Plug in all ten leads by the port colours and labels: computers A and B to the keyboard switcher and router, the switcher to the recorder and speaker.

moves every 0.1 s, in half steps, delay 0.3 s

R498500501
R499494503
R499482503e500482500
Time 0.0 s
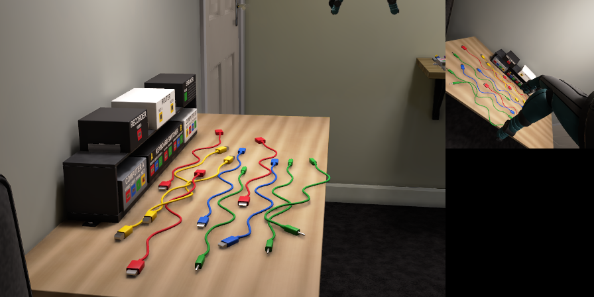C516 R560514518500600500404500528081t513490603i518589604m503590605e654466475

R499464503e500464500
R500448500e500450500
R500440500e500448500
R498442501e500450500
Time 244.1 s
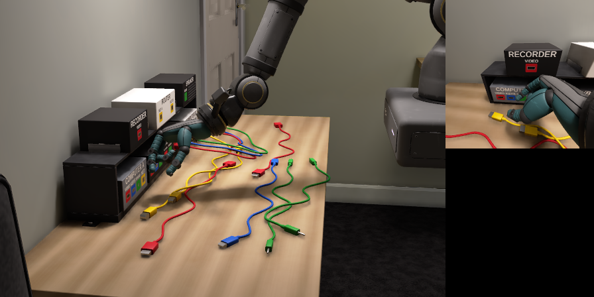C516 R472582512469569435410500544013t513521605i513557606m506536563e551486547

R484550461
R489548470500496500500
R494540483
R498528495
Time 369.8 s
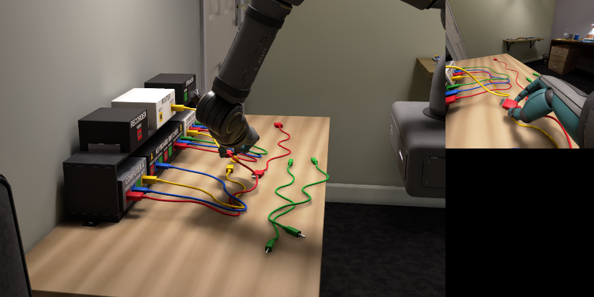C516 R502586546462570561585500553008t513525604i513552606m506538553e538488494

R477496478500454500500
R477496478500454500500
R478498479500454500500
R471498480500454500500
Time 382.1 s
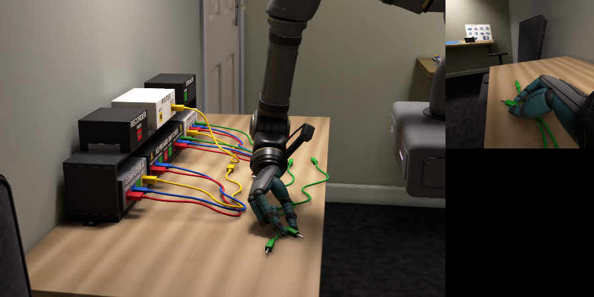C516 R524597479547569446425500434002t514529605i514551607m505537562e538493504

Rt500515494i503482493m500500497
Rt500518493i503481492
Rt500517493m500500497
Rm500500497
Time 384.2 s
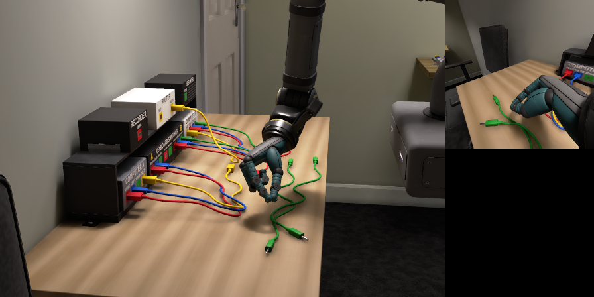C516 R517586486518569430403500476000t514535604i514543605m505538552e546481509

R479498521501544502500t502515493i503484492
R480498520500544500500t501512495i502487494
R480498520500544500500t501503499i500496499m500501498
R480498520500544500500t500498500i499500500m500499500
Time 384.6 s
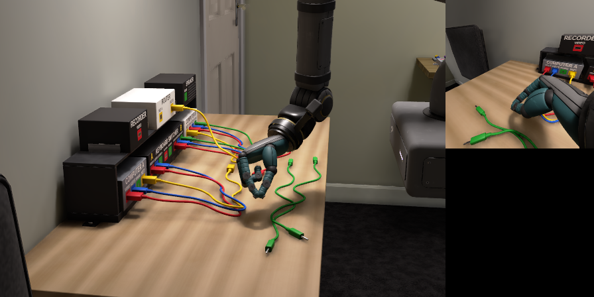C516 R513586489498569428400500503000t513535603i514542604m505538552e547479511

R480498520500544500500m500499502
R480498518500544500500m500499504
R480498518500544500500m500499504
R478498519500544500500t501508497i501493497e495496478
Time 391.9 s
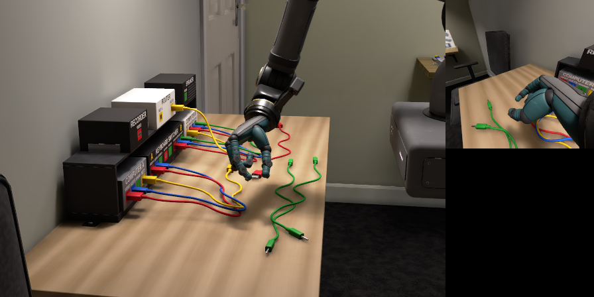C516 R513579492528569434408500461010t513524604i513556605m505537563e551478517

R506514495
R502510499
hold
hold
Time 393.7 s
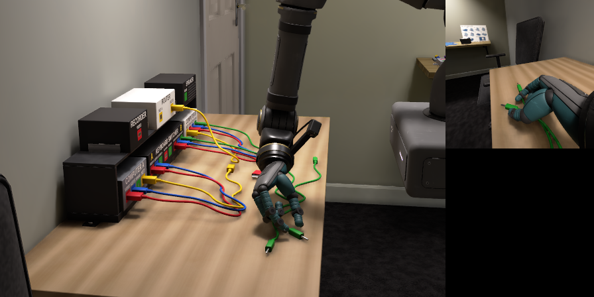C516 R526596477545569443422500438010t513524604i513556605m506537563e543489515

Ri499499500
Rt499505499i500494498m500500499
Rt500510498i501489497m500500497
Rt500513496i502486495
Rt500512496i502489496m500500497
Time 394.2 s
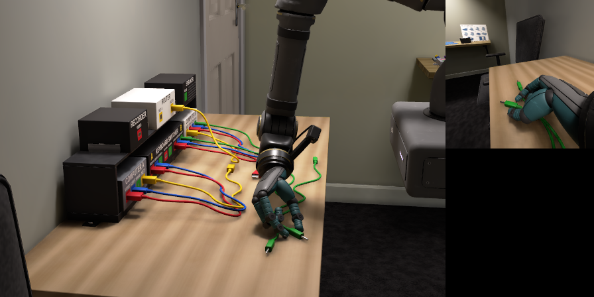C516 R526597477545569443422499437010t514524604i513555605m505537563e543492515

R500498500t499508498i501493498m500500497
Rt499503500i500498500
Rt499501500i500499500m500500497
hold
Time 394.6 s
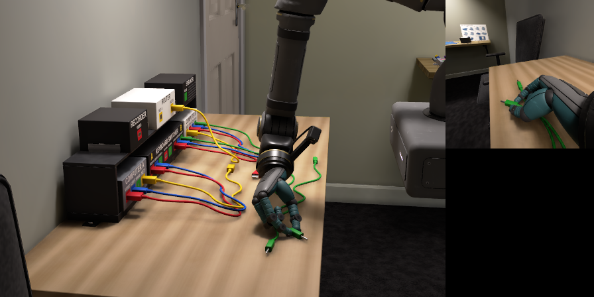C516 R526598477545569444422500438000t515530603i514548603m506537559e543492515

Rt499503499i500496499m500500497
hold
Rt500504499
R500494500i501495499m500501498
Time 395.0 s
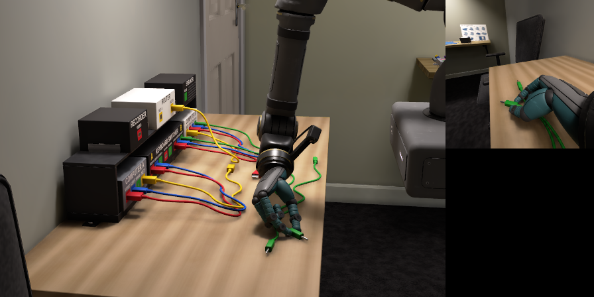C516 R526597477545569444422500438001t514529603i514549604m506537556e543492515

R501484502
R497466503500506500500t500505499
R493452508500512500500
R487452515499524498500
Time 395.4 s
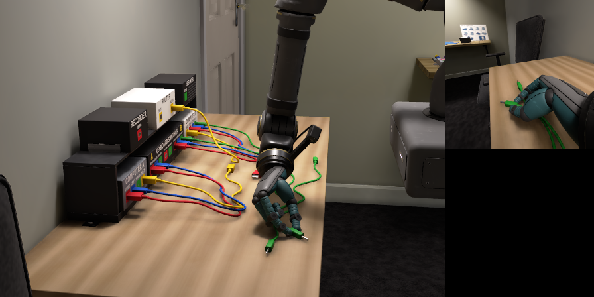C516 R526597477545569444422500438001t514529603i513548604m506537554e543491515

R481460522497536499500t500506498i500495498
R478474525497544499500
R478484525498546501500
R478492525498544501500
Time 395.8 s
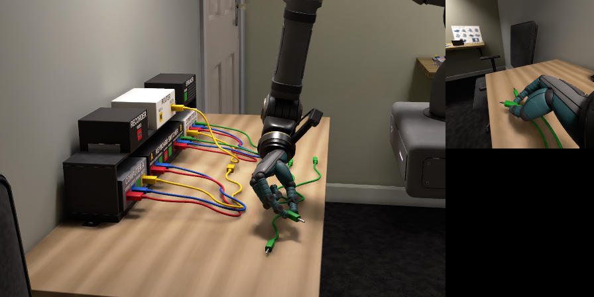C516 R524589479539569439416500446001t514529604i514548605m506538553e546485515

R478496525498544501500
R478498525498544501500
R478498525498546501500
R478498525498546501500
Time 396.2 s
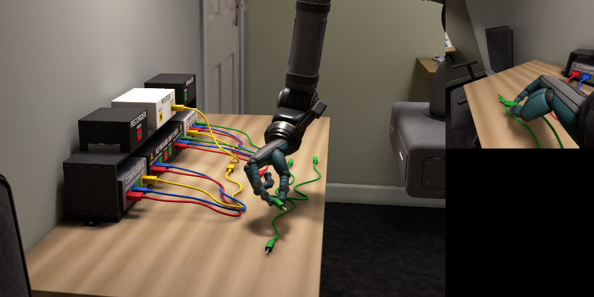C516 R519586483520568430404499471001t513530604i513548604m506538553e550481518

R478500525498546501500
R479500522498546501500
R479498522499546503500
R479498521499546503500
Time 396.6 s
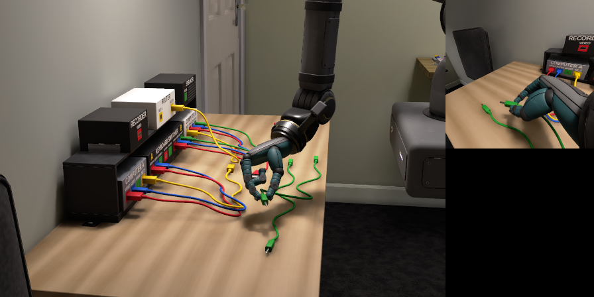C516 R515586487499568426400499500001t513530604i513548604m506538553e553480522

R479498521499544503500t501505499i501494498
R479498521498544501500
R479498521498546501500
R479498521501546502500
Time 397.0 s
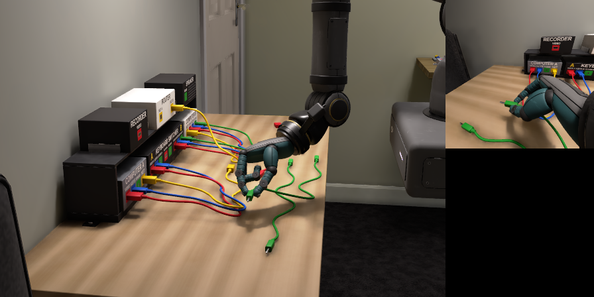C516 R510586491477567429404498529001t513530604i513548604m506538553e554480523

R478500519501546502500
R476500520501546502500
R476498520499546503500
R478498519499546503500
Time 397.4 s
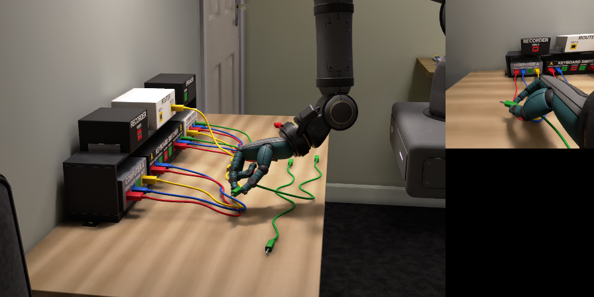C516 R506586495458566438416497554001t514529604i514548604m506538553e554480523

R478498519499546503500
R475498518501546502500
R475498518501546502500
R475498518501546502500
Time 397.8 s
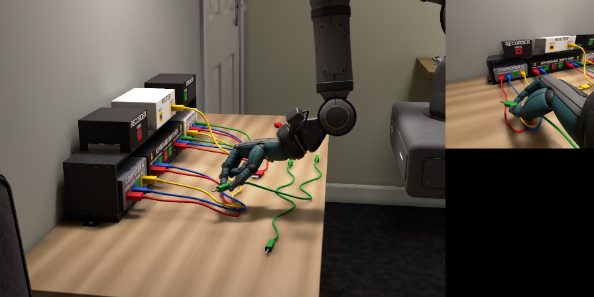C516 R501585499443565451432496574001t514529604i514548604m506538553e551482521

R475500518501546502500
R475500518501546502500
R474498516501546502500
R473498517501546502500
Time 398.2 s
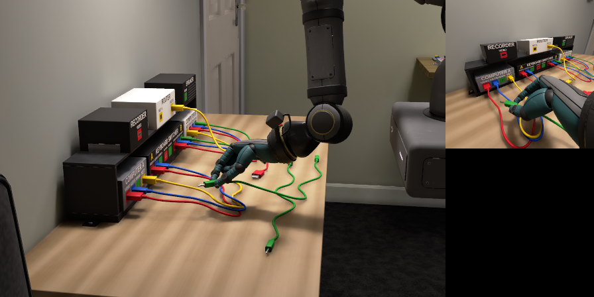C516 R497585503430565469456496590001t514529604i514548604m506538553e548484518

R469500518500546500500
R461504520500546500500
R453506521501544502500
R444512521501536502500
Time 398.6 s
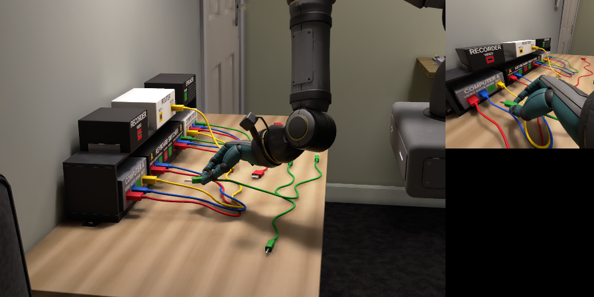C516 R491585507423564493487495599001t514529604i514548604m506538553e545487515

R437518520501528502500
R439520516500516500500
R449518512500508500500t502507498i501494498
R465512509t502509497i501492497
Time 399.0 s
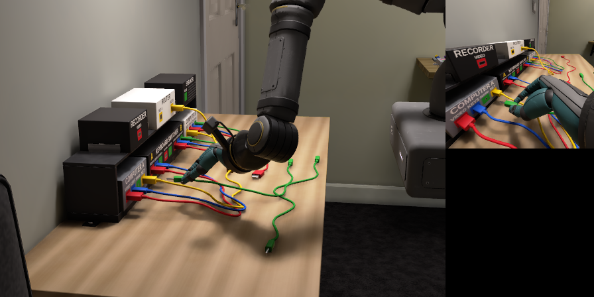C516 R482587511424563514513495599001t514529604i514548604m506538553e541493512

R478508505t502507498i501494498
R488502503t501505498
hold
hold
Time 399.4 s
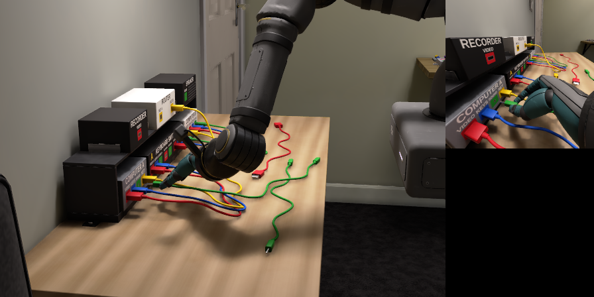C516 R473590513425563518519494598000t514530604i514548604m506538553e538500510

Ri501495499
hold
hold
hold
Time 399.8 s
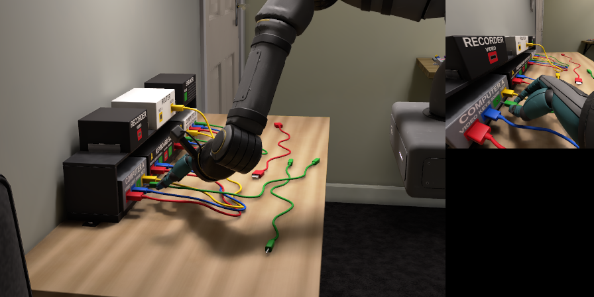C516 R472590513425563518519494598001t515529604i514548604m506538553e538500510

R498500501
R495500502i501494498
R493502503
R493500503e500506504
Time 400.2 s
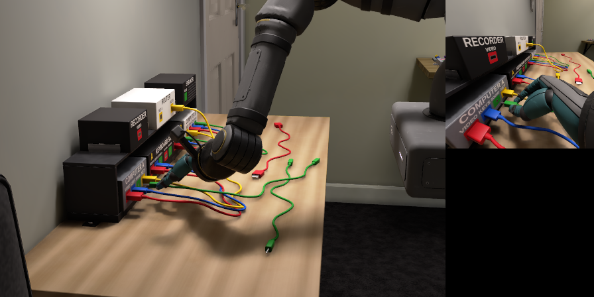C516 R472590513424563518518494598001t515530604i514548605m506538553e538500510

R495500502e500506504
R495498502e500506504
R495500502
R495500502
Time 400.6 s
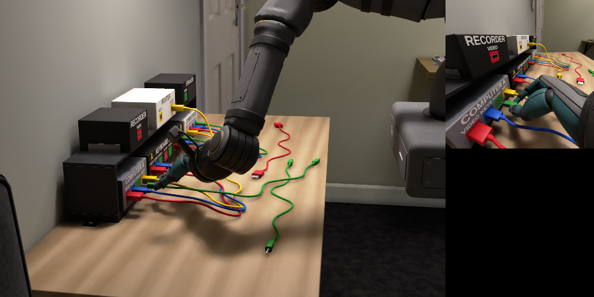C516 R471590514425563518518495598001t515530604i514548605m506538553e538501510

R496500502
R496500500
hold
Rt501506499i501492497
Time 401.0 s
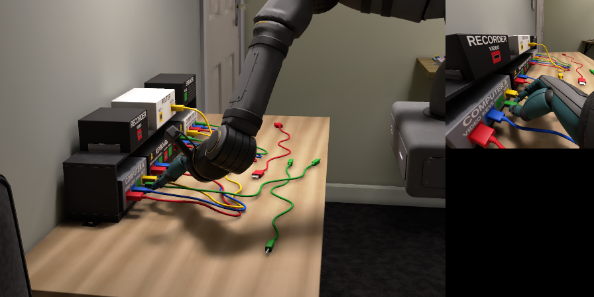C516 R470590514425563518519494598001t515530603i514548605m506538553e538502510

R496498502t501508498i501491496
Rt501510498i501489496
Rt502512496i502488495
Rt503517494i503484493
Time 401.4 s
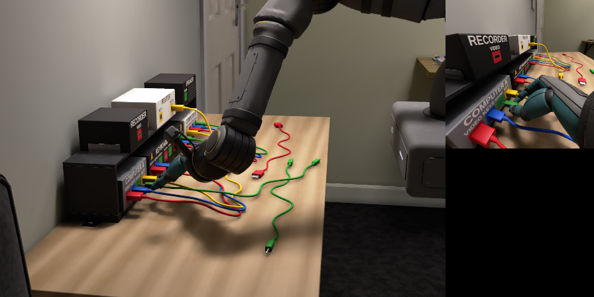C516 R470590514425563518519495598001t514530604i514548605m506538553e537502510

R496500500t505526487i506475486
R494500501t505529484i506472482
Rt505530484i506471482
Ri507471482
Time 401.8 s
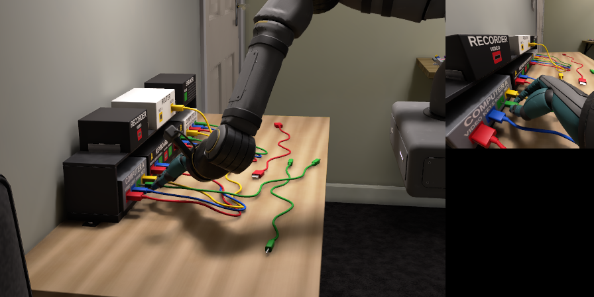C516 R470590514425563518518495598000t513530604i514547604m506538553e538502510

hold
R494500501
hold
hold
R492500501
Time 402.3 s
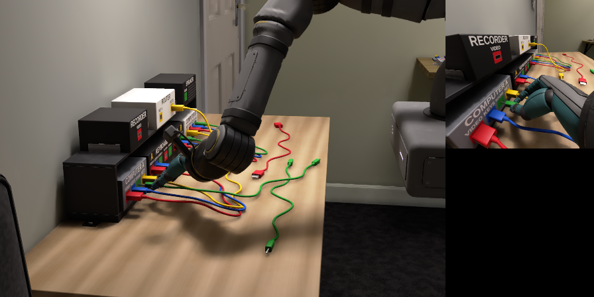C516 R469590514425563518519495598000t513531604i514547604m506538553e537502510

R489500500
hold
hold
hold
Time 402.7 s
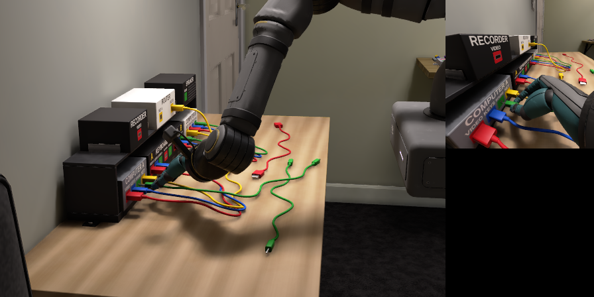C516 R469590514425563518519495598000t513531604i514547604m506538553e537502510

R488498499
R486498498
R484498498
R482500499t507529484
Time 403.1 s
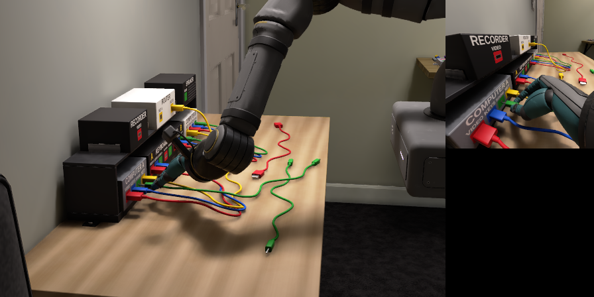C516 R469590514425563518519495598000t513531603i514547604m506538553e537502510

R481500502
R479500503t504529484i506471483
R477500504
R475500503
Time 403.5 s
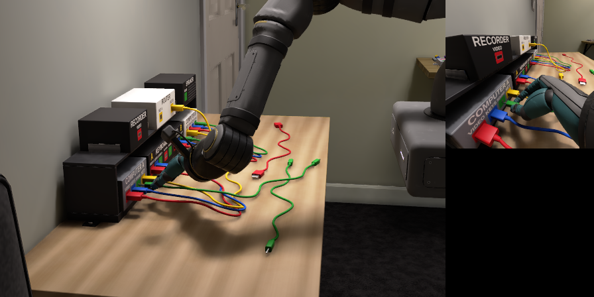C516 R469590513425563518519494598000t512532603i514547604m506538553e537502509

hold
Rt512525488i505474484
Rt514517495i502485492m500500499
Rt511501502i499504504
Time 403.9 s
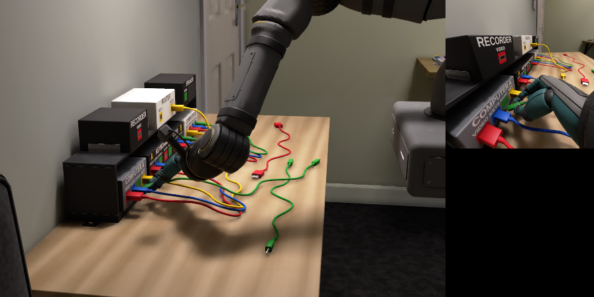C516 R467590514425563518519495598000t506534602i514547605m506538553e537503509

Rt506499502i499507506
Rt504486507i496518509m500498509
Rt504489506i497513507m500498510
Rt504489505i498511506
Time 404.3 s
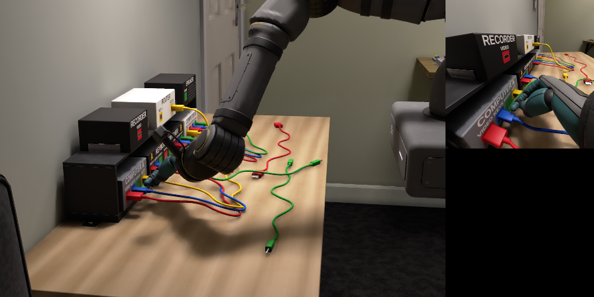C516 R465590514425563518519495598000t508547598i517527596m506538553e537503509

Rt504492504
Rt505493504i498509504
Rt505494502i499506503m500500499
Rt505495502m500500498
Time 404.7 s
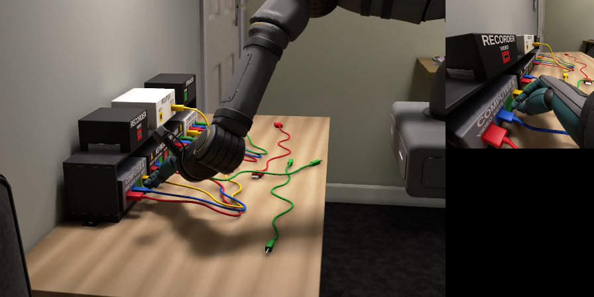C516 R466590514424563518518495598000t508544601i516533601m506536561e537503509

Ri500504502
Rt505492502i500508503
Rt504487503i499514504m500500501
R500500500t504485503i500517504m500500502
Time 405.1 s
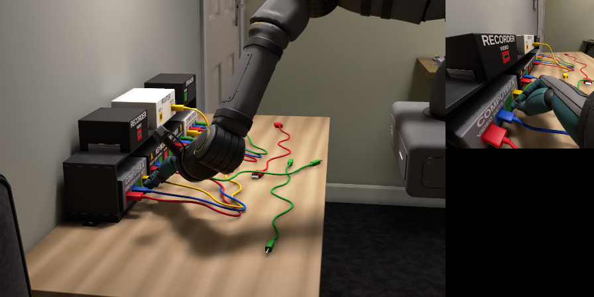C516 R466590514425563518518495598000t507542601i516534602m506537561e537503509

Ri499517504
hold
Rt503493501i499508500
Rt503492502i498507499
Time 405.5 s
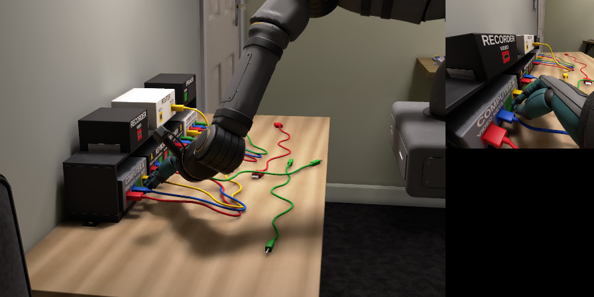C516 R466590514425563518519494598000t509533603i515544606m506536562e537503509

Rt504491502i498508498
Rt504490503i498508497
Ri498508497
Rt502490502i497506498
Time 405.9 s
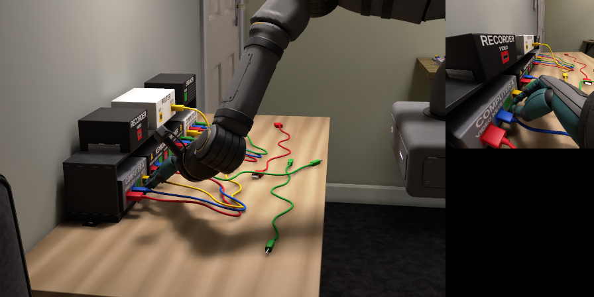C516 R466590514424563518519494598000t511531603i514549606m506536562e537503509

Ri498504500
Rt500490502
Rt498490502i498503502
Rt497490502i498502502
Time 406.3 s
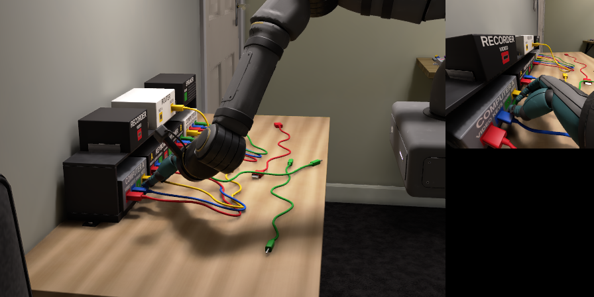C516 R466590514424563518519494598004t515529604i513553602m506537562e537503509

Rt496490501i498501502
hold
Rt495490501i498500501
Rt495490501
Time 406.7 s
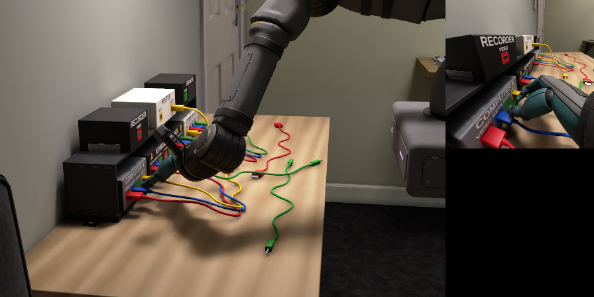C516 R466590514424563518519494598006t516528605i513555604m506537562e537503509

Rt494491501i498500501
hold
hold
Rt494491501
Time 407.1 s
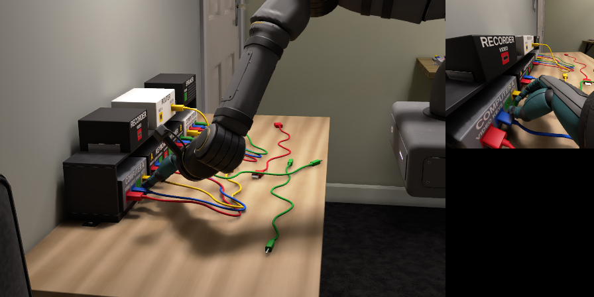C516 R466590514424563518519494598006t515527604i513554605m506537562e537503509

Ri499500500
hold
Rt494491502
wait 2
Rt494491501
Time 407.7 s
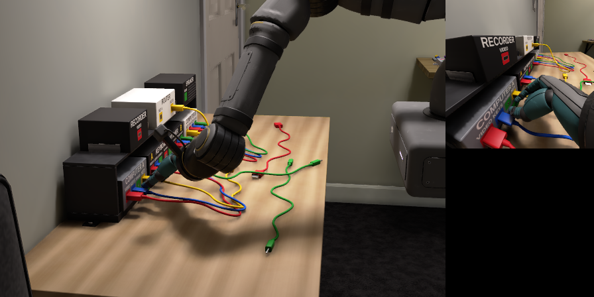C516 R466590514424563518519495598005t514527604i513552606m506537562e537503509

hold
Rt493491500i499501499
hold
R500502496t494488499i499503499
R505498496t494488500
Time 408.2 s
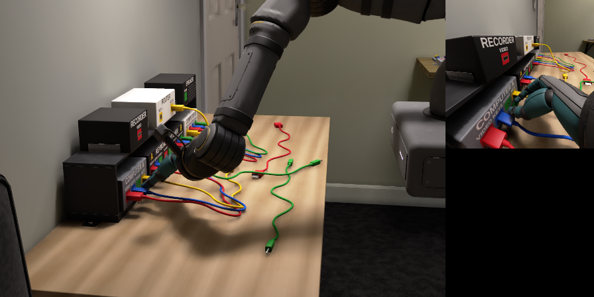C516 R466590514424563518519495598005t513526605i513552606m506537562e537503509

R511492495t494487500
R520482491i500502501
R527470492500496500500
R536460497500492500500t498491501
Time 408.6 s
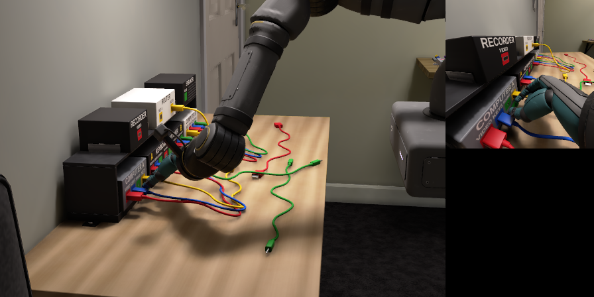C516 R466590514424563518519495598006t512526604i513553605m506537562e537503509

R540456510499484498500t502500500
R539458524498472496500t505507500
R535464533498464496500t505509500i500499500
R527474536498460496500
